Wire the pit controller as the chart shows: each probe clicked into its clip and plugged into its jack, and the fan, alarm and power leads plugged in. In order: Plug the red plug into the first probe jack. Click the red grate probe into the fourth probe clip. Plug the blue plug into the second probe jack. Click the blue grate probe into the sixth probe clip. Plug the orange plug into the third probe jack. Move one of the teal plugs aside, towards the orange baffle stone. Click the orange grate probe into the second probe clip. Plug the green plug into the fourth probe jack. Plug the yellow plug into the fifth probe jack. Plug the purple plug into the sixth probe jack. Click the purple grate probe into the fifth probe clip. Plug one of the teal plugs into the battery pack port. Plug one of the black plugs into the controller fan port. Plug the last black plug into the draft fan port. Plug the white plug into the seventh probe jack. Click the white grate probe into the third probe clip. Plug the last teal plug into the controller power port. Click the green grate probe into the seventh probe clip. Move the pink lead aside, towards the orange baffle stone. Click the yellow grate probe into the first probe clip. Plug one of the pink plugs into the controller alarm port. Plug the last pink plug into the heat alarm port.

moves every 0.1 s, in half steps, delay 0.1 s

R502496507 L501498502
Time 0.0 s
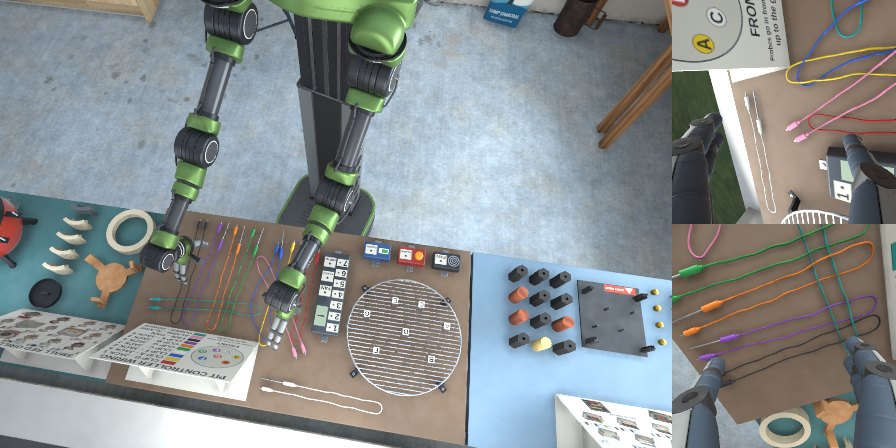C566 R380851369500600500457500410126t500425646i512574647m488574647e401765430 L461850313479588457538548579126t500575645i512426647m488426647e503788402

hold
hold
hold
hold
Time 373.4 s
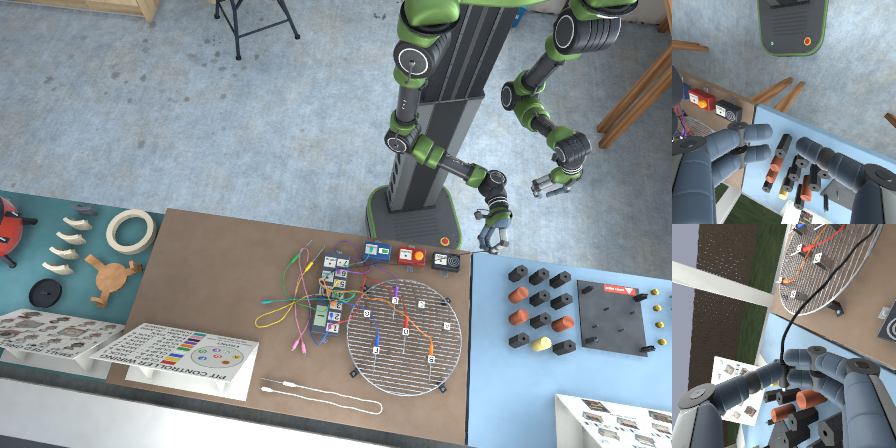C566 R631829368481549415472580552001t500490627i512508630m488510631e560801465 L680823417472595484596529503022t500520630i512481631m488481630e665798504

hold
hold
hold
hold
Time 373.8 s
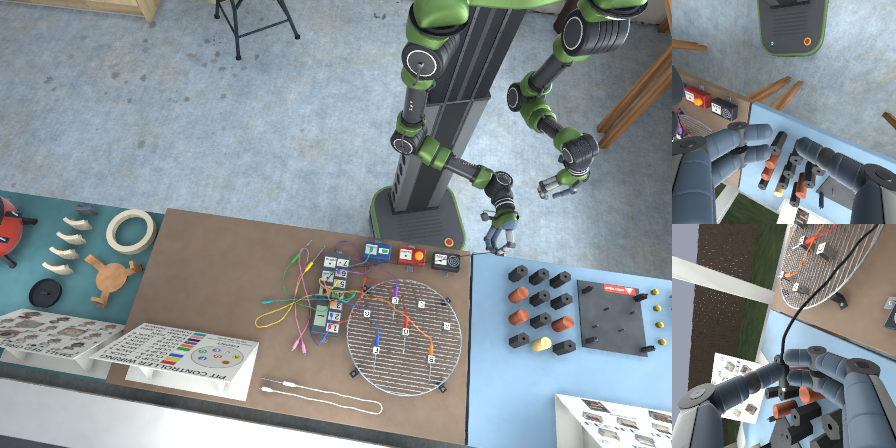C566 R634828367481549415472581552001t500490627i512508630m488510631e564801464 L683822416472595484596529503022t500520630i512481631m488481630e669798504

hold
hold
hold
Ri500492496m500489492
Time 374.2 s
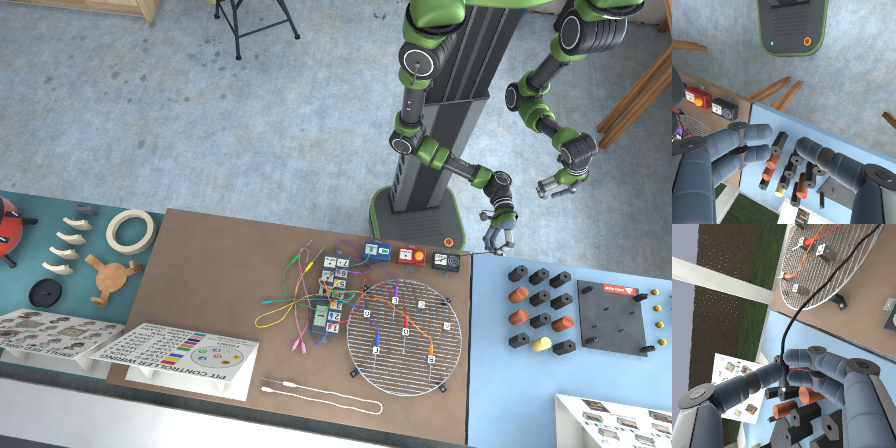C566 R633829367481549415472581552001t500490627i512508630m488510631e564801464 L683822416472595484596529503022t500520630i512481631m488481630e669798503

hold
hold
hold
hold
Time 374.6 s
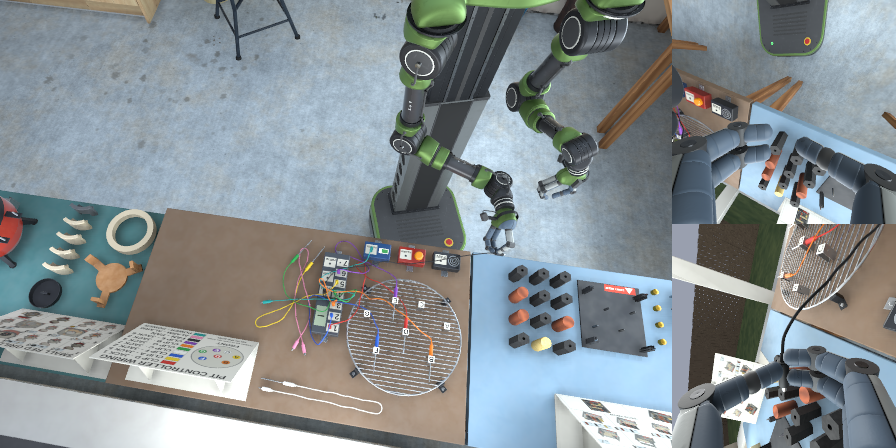C566 R634828367481549415472581552001t500490627i512508631m488510631e564801464 L683822416472595484596529503022t500520630i512481631m488481630e669798503

hold
R482516508499498518500
R462534513498496541500
R432562522496494573500
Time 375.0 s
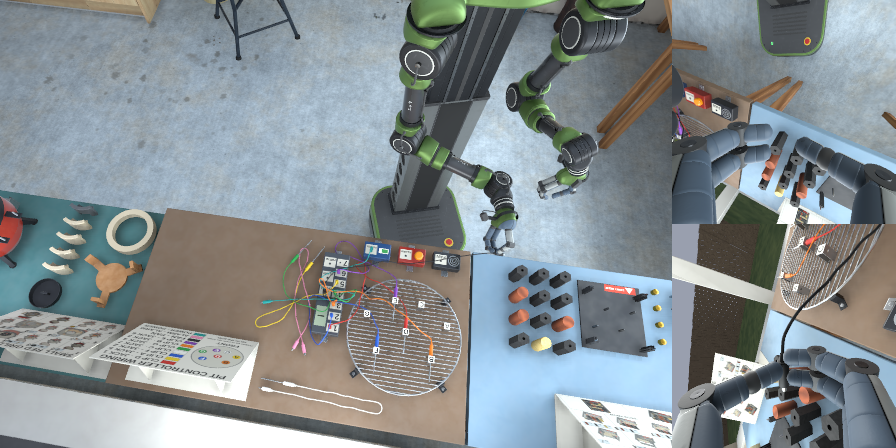C566 R633829367480548415471580552001t500490627i512508631m488510631e564801464 L683822416472595484596529503022t500520630i512481631m488481630e669798503

R412580529494492597500
R398594534494488612500
R392598536496488619500
R392598536498488619500
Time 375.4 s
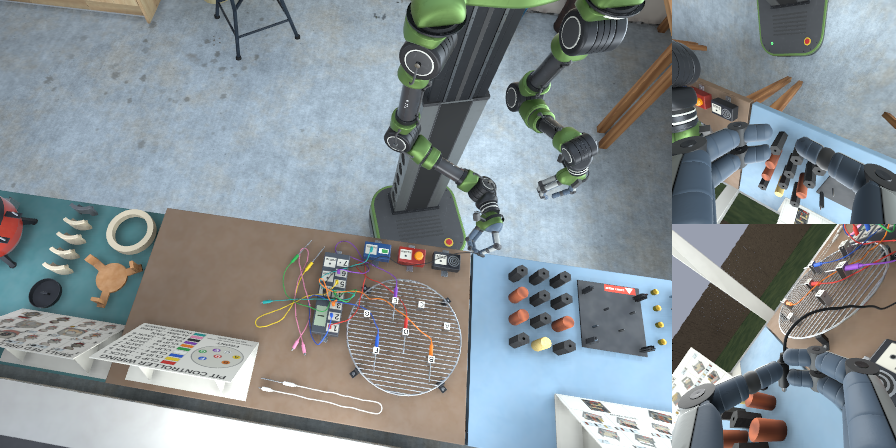C566 R620840370464532412435559548001t500490627i512508631m488510631e559801467 L683822416472595484596529503022t500520630i512481631m488481630e669798503

R396594535500488614500
R416578530503490592500
R436558523503492567500
R464532513503496538500
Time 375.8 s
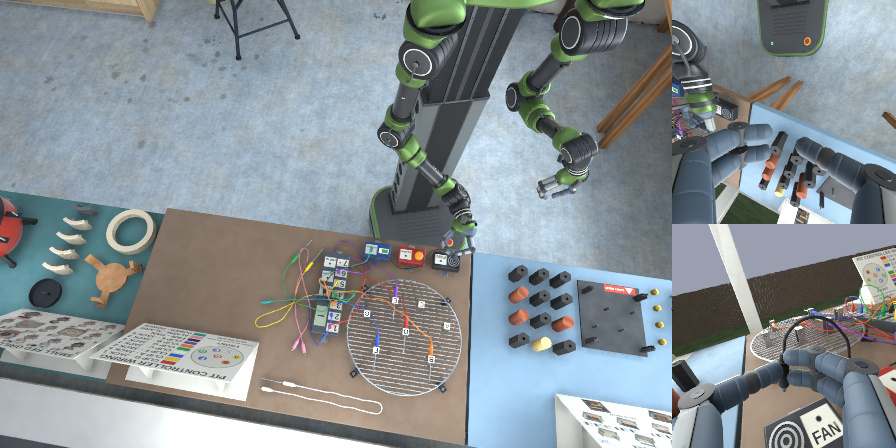C566 R604855375458505409410509542001t500490627i512508631m488510631e554800470 L683822416472595484596529503022t500520630i512481631m488481630e669798503

R482516508
hold
hold
hold
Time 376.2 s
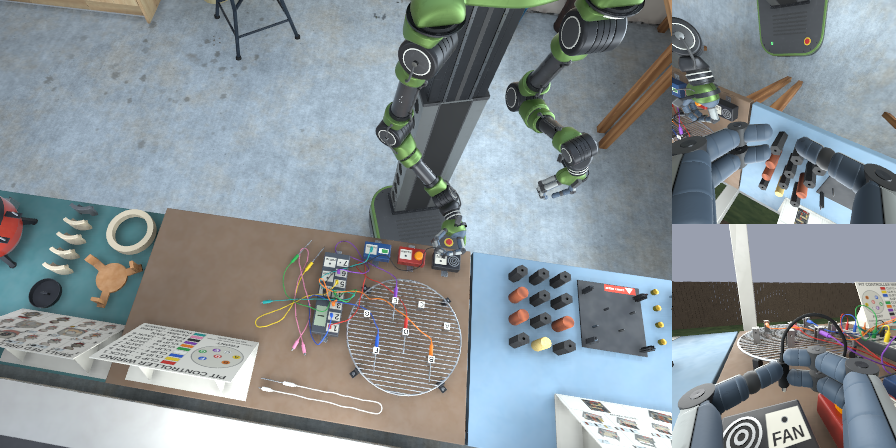C566 R599859377460499408409493540001t500490627i512508631m488510631e553800471 L682822416472595484596529503022t500520630i512481631m488481630e669798503

hold
R500498502500500500500
R500502502
R501508504502500499500
R503514505503500495500
R502520507504502493500
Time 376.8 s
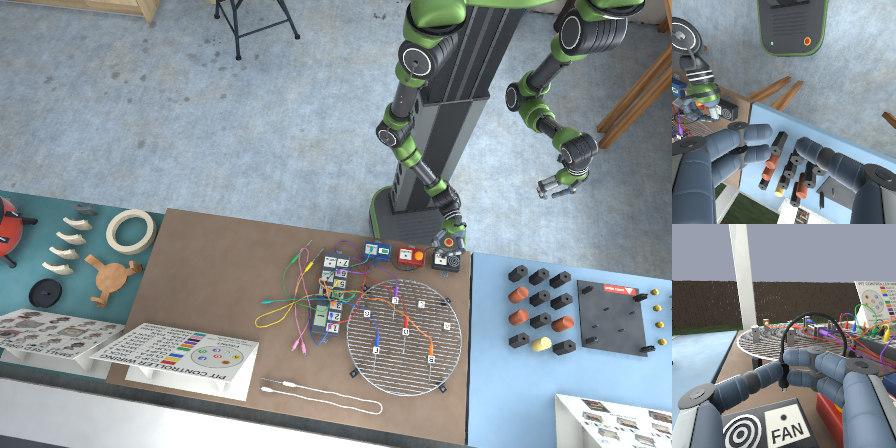C566 R599859377460500409409493540001t500490627i512508631m488510631e553800471 L683822416472595484596529503022t500520630i512481631m488481630e669798503

R502524507
R501526504503500497500
R501526502
R500526502
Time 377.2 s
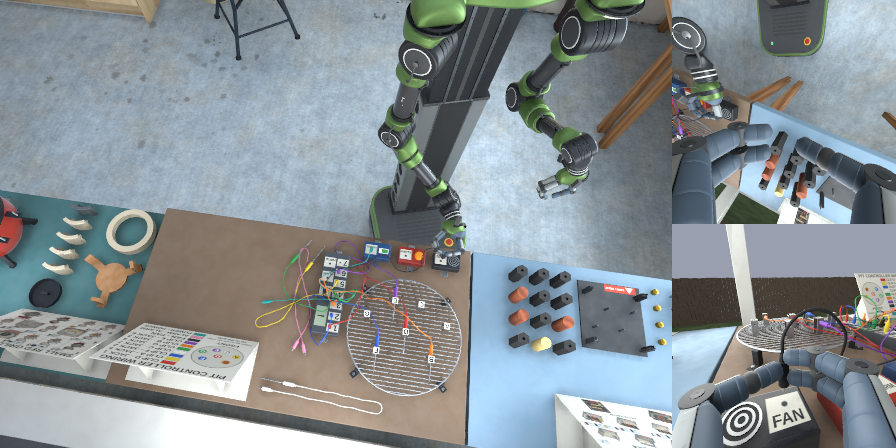C566 R600863378459503409409495541001t500490627i512508631m488510631e555800470 L683822416472595484596529503022t500520630i512481631m488481630e669798503

R500524502i500492494
R500518502
R500512500
hold
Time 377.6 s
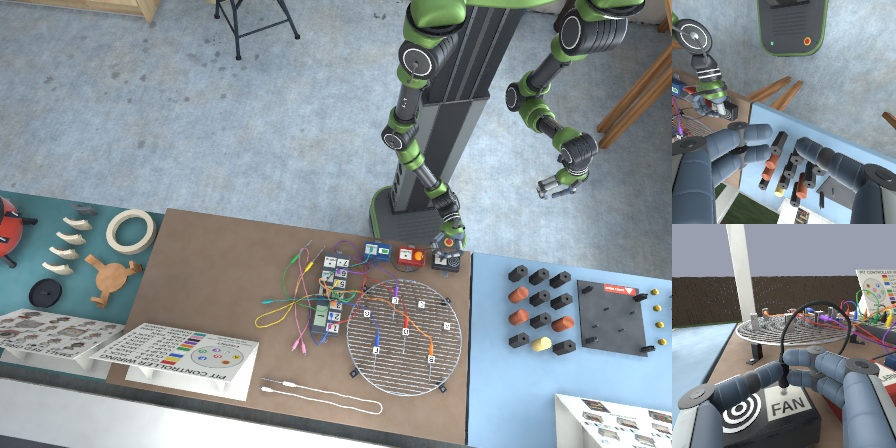C566 R600867378459503409409495540001t500490627i512508631m488510631e558800468 L683822416472595484596529503022t500520630i512481631m488481630e669798503

R498506500
hold
R498504501
R500504502498500500500
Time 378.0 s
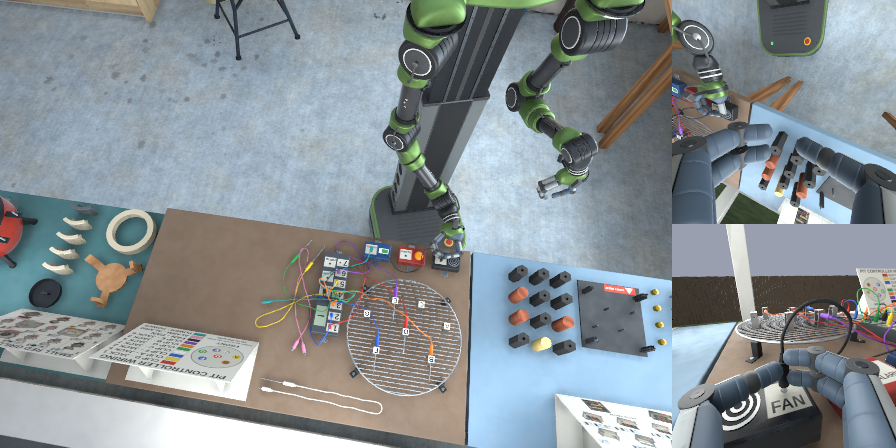C566 R600868378459503409409495540001t500490627i512508631m488510631e559801467 L683822416472595484596529503022t500520630i512481631m488481630e669798503

hold
R501502502
hold
hold
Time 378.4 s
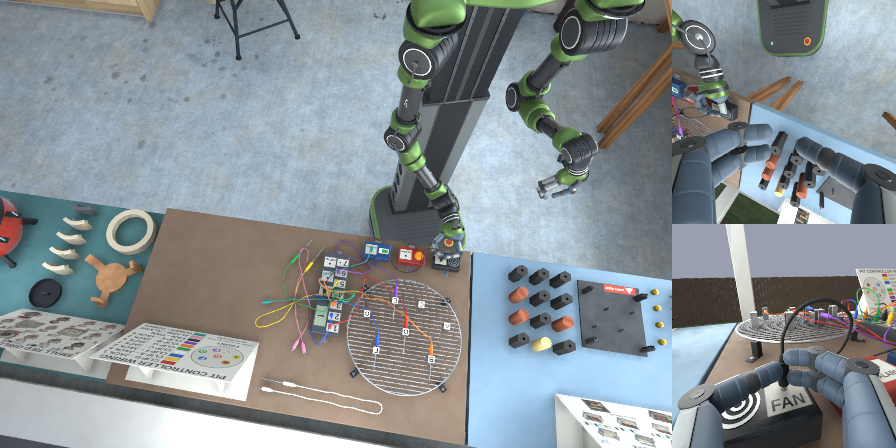C566 R600869378459502409409496541001t500490627i512508630m488510631e560801467 L683822416472595484596529503022t500520630i512481631m488481630e669798503

hold
R500504502
R500506502500500502500
R498508501
R497510503
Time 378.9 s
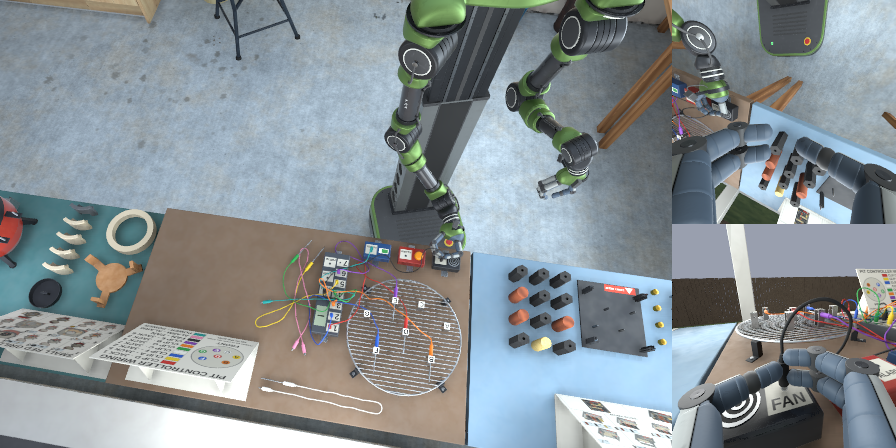C566 R600869378459502409409495541001t500490627i512508630m488510631e561801466 L683822416472595484596529503022t500520630i512481631m488481630e669798503

R497512503
R497512503
R495514503
R495514503
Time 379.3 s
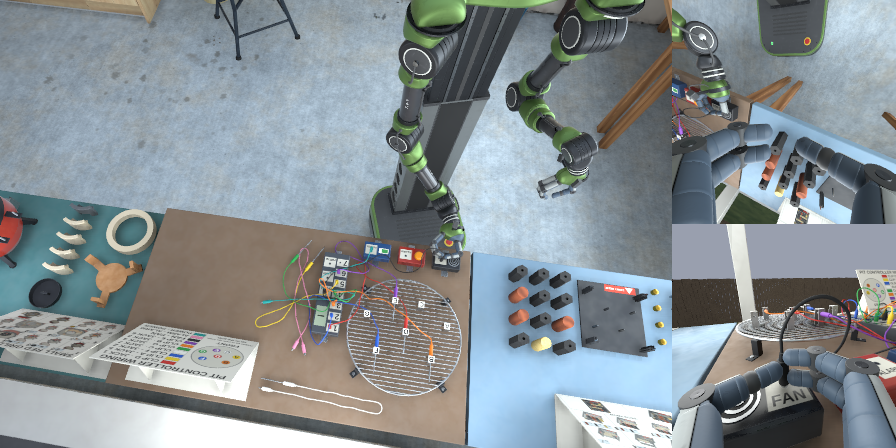C566 R600870378459501409409495541001t500490627i512508630m488510631e562801465 L683822417472595484596529503022t500520630i512481631m488481630e669798503

R495516503
R495518503
hold
hold
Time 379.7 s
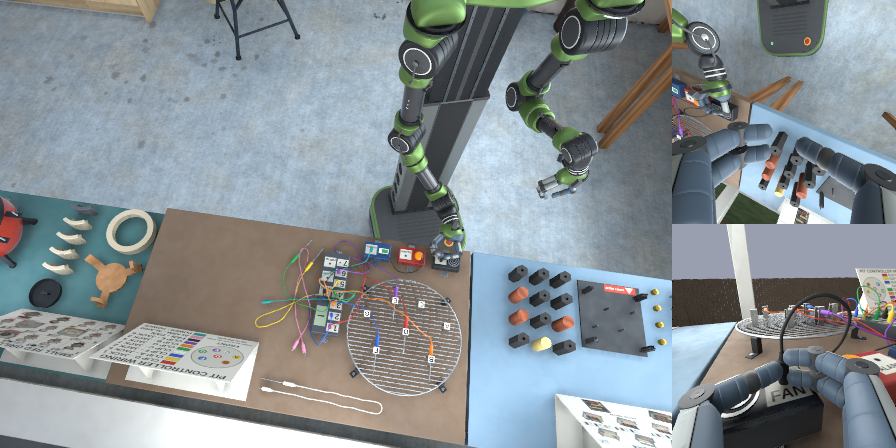C566 R600871378459501409409495540002t500490627i512508630m488510631e563801464 L683822417472595484596529503022t500520630i512481631m488481630e669798503

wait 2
R498504501500500500500t500505497i500496497m500494496
R498500501t500501500i500499500m500499500
R500498502t500498500i500502500m500502500
Rt500497500i500503500m500503500
